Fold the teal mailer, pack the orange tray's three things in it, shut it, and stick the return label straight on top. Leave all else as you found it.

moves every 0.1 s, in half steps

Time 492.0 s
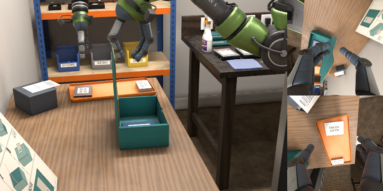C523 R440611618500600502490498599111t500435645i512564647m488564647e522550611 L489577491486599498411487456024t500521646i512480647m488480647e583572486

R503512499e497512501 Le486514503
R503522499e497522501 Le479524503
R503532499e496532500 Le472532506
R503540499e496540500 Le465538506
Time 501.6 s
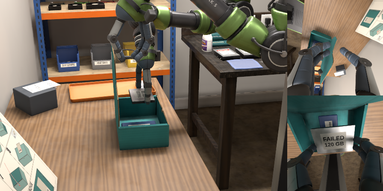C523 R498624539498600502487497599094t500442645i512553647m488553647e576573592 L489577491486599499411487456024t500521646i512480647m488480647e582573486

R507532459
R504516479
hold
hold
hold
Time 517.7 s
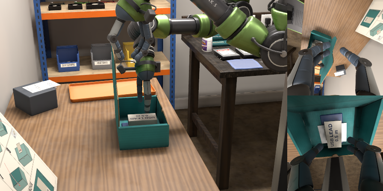C523 R499629538499600501488499599061t500460645i512538647m488539646e575573592 L489577492486599499411487456024t500521646i512480647m488480647e582573486

R494456614498498515500 L478498564497518501500
R492474632498498518500 L472496582496524500500
R493486639498498518500 L469496594496528500500
R493492639498496518500 L467496597496530500500
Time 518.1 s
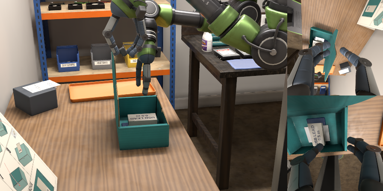C523 R497623556490600499487500599061t500460645i512539647m488539646e584573595 L485577503486599498407486467024t500521646i512480647m488480647e577572488

R493494639498496518500 L467498597497528501500
R493494635497496519500 L467498593497528501500
R493494623498498518500 L472498582497524501500
R495494606499498516500 L477498566497520501500
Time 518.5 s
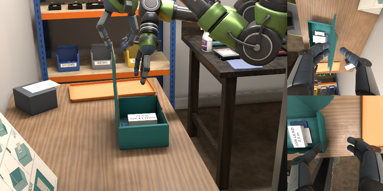C523 R495622578480598497485500599061t500460645i512539647m488539646e590573594 L479577518486599498403486482024t500521646i512480647m488480647e571571493

R497496572 L487496544500514500500
hold
R500498514
hold
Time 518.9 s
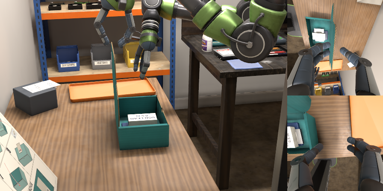C523 R495622587476597496484500599061t500460645i512539647m488539646e591572593 L477576523486599498402486488024t500521646i512480647m488480647e568570495

hold
hold
hold
R494496501503490511500t500504500i500496500m500496500 L504522498
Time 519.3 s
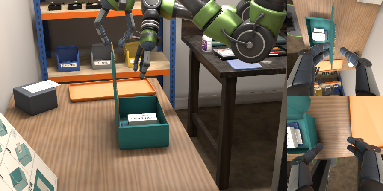C523 R495622587476597497484499599061t500460645i512538647m488539646e591572593 L477576523486599499402486488024t500521646i512480647m488480647e568570495

R488494500505478522500t500512500i500488500m500488500 L507544497
R486492500509470531500i500488500 L508556495
R484492499509466534500t500512500i500488500m500488500 L505550496
R488494500507474526500t500505500i500496500m500496500 L504534498
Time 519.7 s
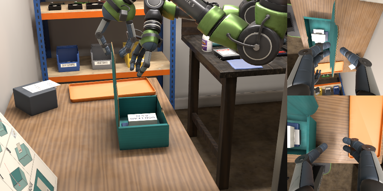C523 R492620587462592496470492595036t500473645i512526647m488526646e593572593 L478584523486599498402486488024t500521646i512480647m488480647e572571493

Rt500503499i500497499m500497499 L503518499
Rt500502500i500497500m500498500
R500498500t500504500i500495500m500496500
Rt500503501
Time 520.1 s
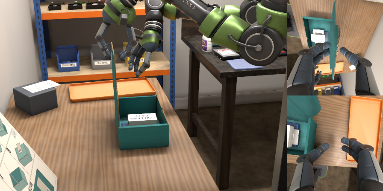C523 R491620587458591495466489593029t500476645i512522647m488523646e594572592 L478586523486599499402486488024t500521646i512480647m488480647e573571492

Rt500503501m500496501
Rt500502500i500498500m500499500
Rt500506498i500495499m500496499
Rt500501500i500499500m500499500
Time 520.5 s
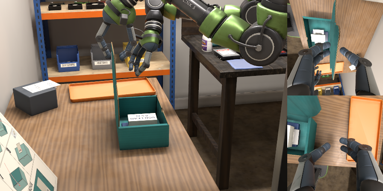C523 R491620587458591495466489593022t500481645i512519646m488520646e594572592 L478586523486599499402486488024t500521646i512480647m488480647e573571492

R504498498 L501498498
hold
hold
Ri500501500
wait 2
L503500499t500495500i500506500m500506500
L503502499
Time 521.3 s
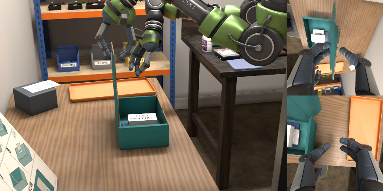C523 R491620587458591495466489594024t500479646i512520647m488521647e594572592 L478586523486599499402486488019t500519646i512482647m488482647e573571492

Lt500495500i500506500m500506500
Lt500495500i500506500m500506500
Lt500495500i500506500m500506500
Lt500495500i500506500m500506500
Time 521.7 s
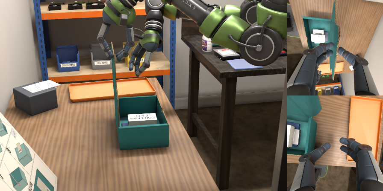C523 R491620587458591495466489594024t500479646i512520647m488521647e594572592 L478586523486599499402486488007t500513646i512489647m488489647e573571492

Lt500495500i500506500m500506500
Lt500495500i500506500m500506500
L503500499499500502500t500495500
R497496498502492508500 L510500499498500511500t500493497i500506497m500506497
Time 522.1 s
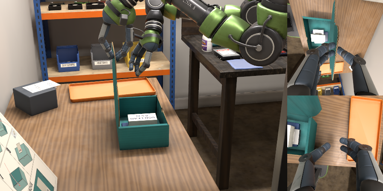C523 R491620587458591495466489593024t500479646i512520647m488521647e594572592 L478586523486599498402486488000t500510647i512493648m488493648e573571492

R492494497504480519500 L519502500497500524500t500485492i500512494m500511494
R488490497508470529500 L527502503495500537500t500478487i500517490m500517490
R489488495510464532500 L532502501493500548500
R490486494511462535500 L536504503493500552500i500518491m500517491
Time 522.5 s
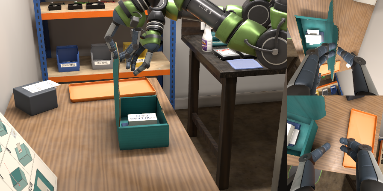C523 R489619587447584492455480587024t500479646i512520647m488521647e596572592 L481587523467594496406467488000t500509645i512494646m488494646e583573488

R490488494512462534500 L537506502494500555500t500479488
R490488494512462534500 L537510505494500555500m500517492
R488488493514462535500 L537512505494502555500
R491488492514462535500 L537516505492502554500
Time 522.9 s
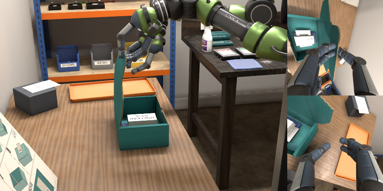C523 R486617586434574485443464574024t500479646i512520647m488521647e598571591 L486588523441581492420441489000t500510645i512495646m488495646e597572479

R494488491514462535500 L537518505492502554500
R494488491515462533500 L536522503493500552500i500516492
R494488491516462531500 L533526504494500551500
R493488493516462531500 L529530502494500551500i500515493m500514493
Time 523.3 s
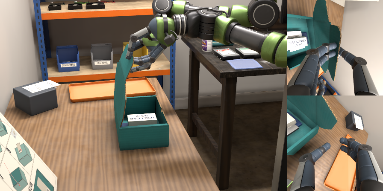C523 R485615584426563475437448558024t500479646i512520647m488521647e600571591 L491590524422561490439421492000t500511646i512496646m488496646e604571469

R493490493516462531500 L527532503494502551500
R493490493517462532500 L525536502492502550500
R493490493519462531500 L522538502493500548500
R493488493519464531500 L518540502495500546500
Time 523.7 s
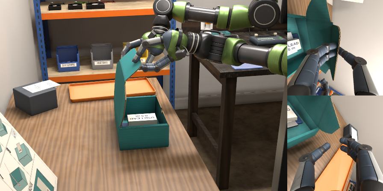C523 R484613583422552465437433539024t500479646i512520647m488521647e600571590 L495594525408538488462407496000t500511645i512496646m488496645e605570465

R492488495519464531500 L513540501496500545500
R490488496520464532500 L507540500496500545500
R490488496521462530500 L506540499494500543500
R489486498521462530500 L501540498494500543500
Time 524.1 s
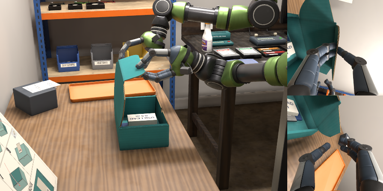C523 R482611582422544455444420519024t500479646i512520647m488521647e600571590 L496599525402515488486401498000t500510645i512495646m488495646e601571469

R489486498522464528500 L498540499494500543500
R492490497517472522500 L498532499495500535500
R497494498
hold
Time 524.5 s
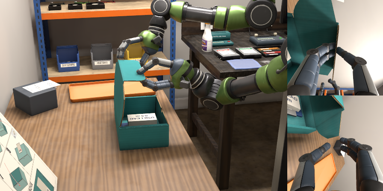C523 R481609582425539447452413504024t500479646i512520647m488521647e598571590 L496603525401497489503400501000t500509644i512495646m488495646e596572477

L498504499501498503500
hold
hold
hold
hold
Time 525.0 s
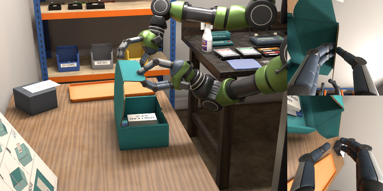C523 R481609581425539447452412503024t500479646i512520647m488521647e598571590 L496603525401496489504400501000t500509644i512495646m488495646e595572477

hold
R499500502
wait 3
L502500501500500500500
R502500501
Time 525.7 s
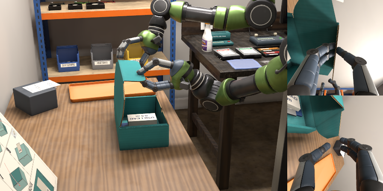C523 R481609582425539447452412503024t500479646i512520647m488521647e598571590 L497603525401496489504400501000t500509644i512495646m488495646e596572477

hold
hold
hold
R497494501508490510500t500498500i500501500 Lt500483492i500512494m500511495
R493490500514478518500 Lt500494497i500504498m500504498
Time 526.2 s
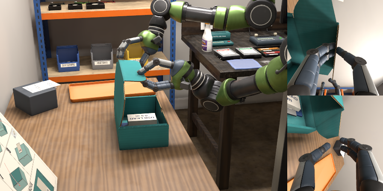C523 R481609582425539447452412502024t500479646i512520647m488520647e598571590 L497603525401496489504400501000t500509644i512495646m488495646e596572477

R490486501522470526500t500499500 Lt500501500i500499500m500499500
R490486501525466528500 Lt500502500i500498500m500498500
R489484503525464528500 Lt500503500i500497500m500497500
R487482501525464528500 Lt500503500i500495500m500495500
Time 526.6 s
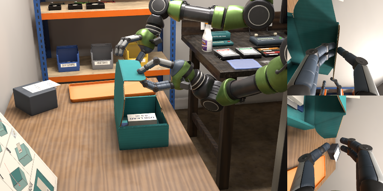C523 R479607582430536439466407484026t500478646i512521647m488520647e596572591 L497604525401496489504400501003t500513645i512493646m488493646e596572477

R487482501525464528500 Lt500511500i500486500m500486500
R490484501528464527500 Lt500512499
R489482503528464527500 L506500499t500511499
R489482503528464527500 L514500500500498500500t500506499
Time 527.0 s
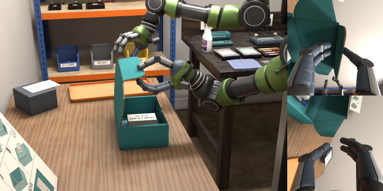C523 R477604582437536431485407466026t500478646i512521647m488520647e593572591 L497604525401496489504400501029t500527645i512481646m488481646e595572477

R489482503528464527500 L526500500
R490484501528464527500 L537500502
R490484501529464525500 L547502504t500498500
R493484500529464525500 L553500502503496499500t500496500
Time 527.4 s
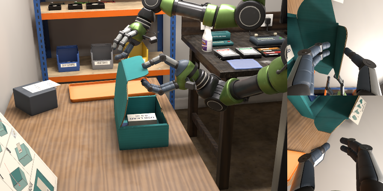C523 R475602582447538425507413451026t500478646i512521647m488520647e589573592 L501604526401496488503400501034t500530645i512479647m488479646e596572475

R493484500530464524500 L532498483507484488500t500495500
R493484500528464523500 L505496463515470476500t500495500
R492486502528464523500 L485498448519460462500t500495500
R492486502528464523500 L480500442523454453500
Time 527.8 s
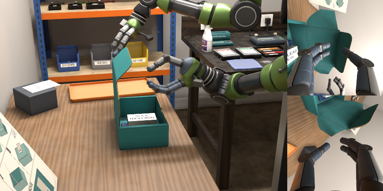C523 R474600582457545422528424441026t500478646i512521647m488520647e586573593 L504604521403507476494400495028t500525645i512479647m488479646e597572473

R493488500530464524500 L482504442522454446500
R494488498530464524500 L486506444525456442500
R497488498530464524500 L488504448525458438500
R498488496529464521500 L490502449528462437500
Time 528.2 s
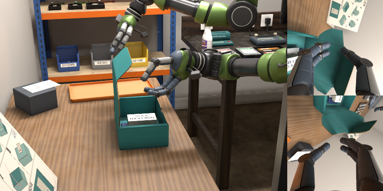C523 R473598582466553422548438438026t500478646i512521647m488520647e583573594 L501606511419539457468408478026t500522645i512479647m488479646e598572472

R499490494529462521500 L488496448531466436500
R497492493529462521500 L487492445532470438500
R497492493529462521500 L481484443538474439500
R498494492528462520500 L474476444546480442500
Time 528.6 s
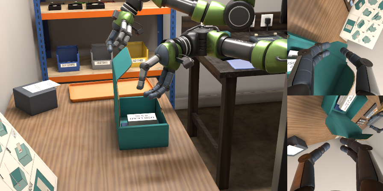C523 R473597581476562425567455441026t500478646i512521647m488520647e581573595 L499606503446571454445429456026t500522645i512479647m488479646e599572475

R501494491528460520500 L466464448554488449500
R502496489528460520500 L459452453561498456500
R503496488528460520500 L453442459565512468500
R503498488529460518500 L448438467566524478500
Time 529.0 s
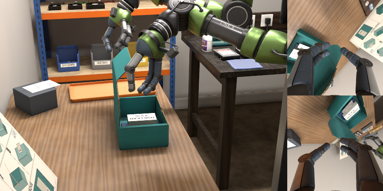C523 R473597580484571431583471452026t500478646i512521647m488520647e579573595 L493600495471593478432464437026t500522645i512479647m488479646e597573481

R504500486529460518500 L446440478564536488500
R504500486529460518500 L446452488563544494500
R503500483526460519500 L452478498559550500500
R502500485526460519500 L458506507556552502500
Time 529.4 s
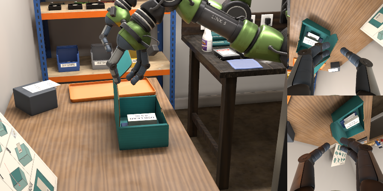C523 R473597578491580440594486468026t500478646i512521647m488521647e577573595 L485593494477596516417490445026t500522645i512479647m488479646e592573484

R502500485526460519500 L469530511547548504500
R501500484526462519500 L478540512540540504500
R497504475518472513500 L487532509528526504500
R495506464
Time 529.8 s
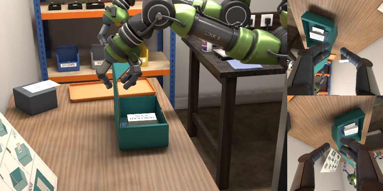C523 R473598575494587450599498486026t500478646i512521647m488521647e577573595 L480598496483589542407499464026t500522645i512479647m488479646e589573484

R492508460 L501508503
R494508461502498501500
R495506473
hold
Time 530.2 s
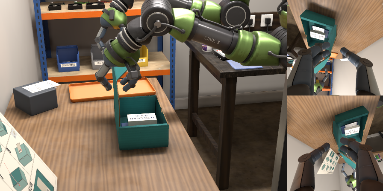C523 R472599569495587452599500489026t500478646i512521647m488520647e576573594 L480599496483587546406500466026t500522645i512479647m488479646e589573484

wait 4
R503498499
L502498501
R504498498
hold
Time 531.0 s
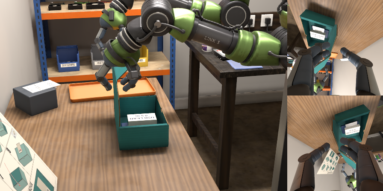C523 R471599569495587452599500489026t500478646i512521647m488520647e575573594 L480599496483587546406500466026t500522645i512479647m488479646e589573484

hold
hold
R503520499501500503500 L504522500501500503500
R503542499500498504500 L506542499500498504500
R504554498 L506554499
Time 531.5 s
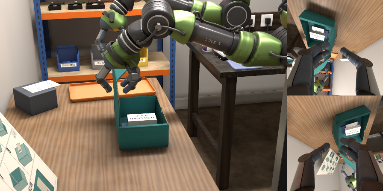C523 R472602568494587452599501489026t500478646i512521647m488520647e577573594 L480602496483587546406499466026t500522645i512479647m488479646e591573484

R503548499 L503548499
R503532499 L503532499499500502500
hold
hold
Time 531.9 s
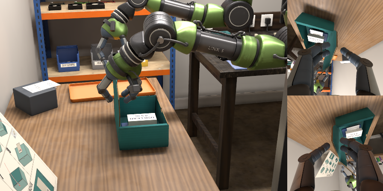C523 R472608568494587452599502490026t500478646i512521647m488520647e578573594 L480608496482587545406498465026t500522645i512479647m488479646e593573485

hold
hold
hold
R502500501t500505500i500495500m500495500 L502500501t500496500i500505500m500505500
R502502501 L502502501
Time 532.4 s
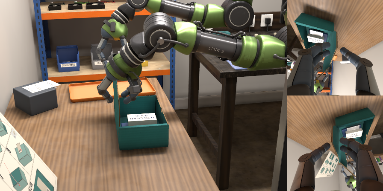C523 R472608568494587452599502490022t500480646i512519647m488519647e578573594 L481608496481587545406498465023t500521645i512481647m488481646e593573485

Rt500505500i500495500m500495500 Li500505500
Rt500505500i500495500m500495500 Lt500496500i500505500m500505500
Rt500505500i500495500m500495500 Li500505500m500505500
Rt500505500i500495500m500495500 Lt500496500i500505500m500505500
